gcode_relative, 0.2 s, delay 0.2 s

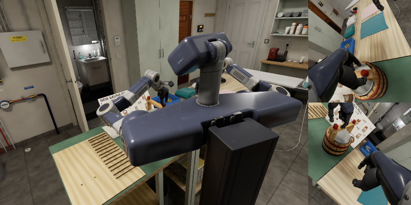R 501 -304 1193, 0 0 -100, 82 57 0, 19, tips 15 23 125, 15 71 126, 7 43 75, -10 40 66, -21 39 60. L 550 -62 1156, 1 -2 -100, -68 73 -2, 20, tips 16 -22 124, 15 -71 126, 7 -43 73, -10 -41 65, -22 -39 59. Base. Camera -361 297 1645, 85 -27 -45, -32 -95 -4

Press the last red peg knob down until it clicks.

T1 G91 G1 X0.1 Y0.5 Z0.1 A0.0 B0.0 C0.0 S19.0
T2 G91 G1 X0.8 Y1.9 Z5.9 A-4.9 B-2.6 C0.1 S20.0
